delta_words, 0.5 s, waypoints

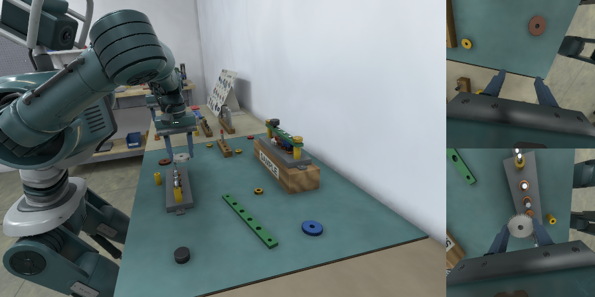R -149 280 669, 0 100 0, -98 0 -21, 48. L -257 257 958, 0 100 0, -98 0 -22, 61. Base. Camera 384, -3 37 93, 100 8 0

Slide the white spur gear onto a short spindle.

R left 24 down 12 near 1 tipaway 0 close 10 L right 0 tipaway 0 B500500500
